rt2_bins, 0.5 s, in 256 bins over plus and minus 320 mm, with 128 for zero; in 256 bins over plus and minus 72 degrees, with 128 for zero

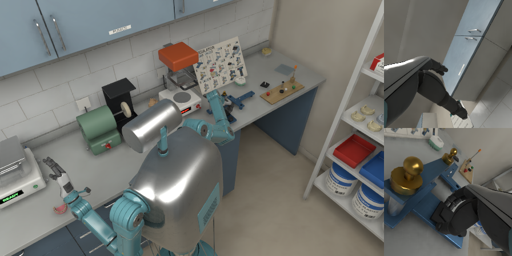R 136 -773 934, -1 -1 -100, -43 -90 1, 46, tips 15 16 124, 24 78 125, 6 77 125. L 498 218 1237, 97 -6 22, 23 9 -97, 96, tips 15 12 123, 21 -106 124, 4 -106 125. Base. Camera -455 584 2232, 38 -61 -70, -86 -50 -3

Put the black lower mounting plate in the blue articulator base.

0 128 128 128 128 128 128 106 127 117 130 128 135 129 128 135 129 128 128 128 128 128 128 0 128 128 128 128 128 128 128 128 128 128 128 128
